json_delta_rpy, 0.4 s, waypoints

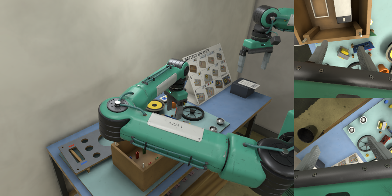R 500 -42 352, 0 0 -100, 0 100 0, 110. L 542 286 166, 0 0 -100, 99 16 0, 67. Base. Camera -182 643 716, 82 -26 -51, -30 -95 0

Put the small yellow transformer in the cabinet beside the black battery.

{"right": {"position": {"x": -0.2, "y": -0.3, "z": 0.2}, "rotation": {"roll": 0.1, "pitch": -0.1, "yaw": 0.0}}, "left": {"position": {"x": 35.5, "y": -98.3, "z": -78.0}, "rotation": {"roll": 0.1, "pitch": -0.2, "yaw": -19.3}}}
